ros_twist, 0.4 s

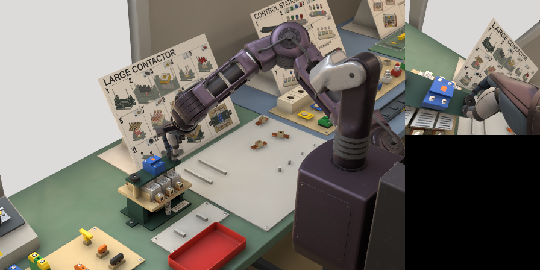R 539 -10 133, 0 0 -100, 93 -36 0, 11, tips 13 23 104, 12 57 105, 5 37 62, -8 34 55, -18 33 50. Base. Camera -395 896 979, 58 -63 -52, -74 -67 -1

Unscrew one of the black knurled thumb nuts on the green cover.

twist: {linear: {x: 0.001, y: -0.003, z: -0.001}, angular: {x: -0.01, y: 0.01, z: 2.00}}
gripper: {position: 0.000}
thumb: {thumb_x: 0.002, thumb_y: 0.016, thumb_z: -0.008}
index: {index_x: 0.005, index_y: -0.015, index_z: -0.007}
middle: {middle_x: 0.000, middle_y: 0.000, middle_z: -0.007}
ring: {ring_x: 0.000, ring_y: 0.000, ring_z: -0.003}
little: {little_x: 0.002, little_y: 0.000, little_z: -0.003}
cmd_vel: {linear: {x: 0.000, y: 0.000}, angular: {z: 0.000}}
